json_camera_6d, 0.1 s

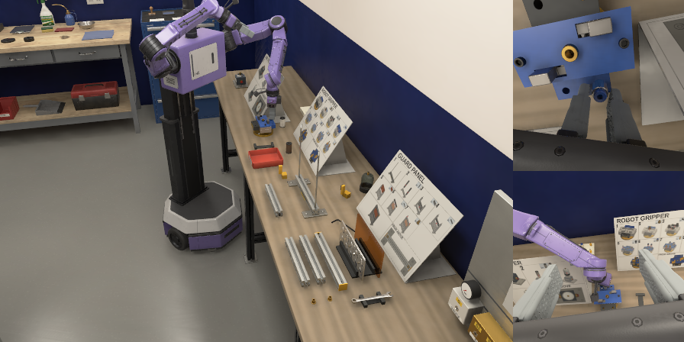R -39 -654 2077, 80 34 50, 28 52 -81, 94. L 86 -298 2399, 2 84 55, 15 -54 83, 23. Base. Camera 1138, -2 -84 -54
{"right": {"position": [-0.039, -0.654, 2.077], "rotation": [0.538, -0.781, -0.318, 0.279, 0.520, -0.807], "gripper": 0.094}, "left": {"position": [0.086, -0.298, 2.399], "rotation": [-0.988, -0.071, 0.136, 0.153, -0.542, 0.826], "gripper": 0.023}, "base": [0.000, 0.000, 0.000]}

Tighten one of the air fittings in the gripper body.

{"right": {"position": [-0.039, -0.655, 2.077], "rotation": [0.537, -0.781, -0.317, 0.279, 0.520, -0.807], "gripper": 0.094}, "left": {"position": [0.085, -0.301, 2.404], "rotation": [-0.851, 0.296, -0.434, -0.525, -0.458, 0.717], "gripper": 0.031}, "base": [0.000, 0.000, 0.000]}
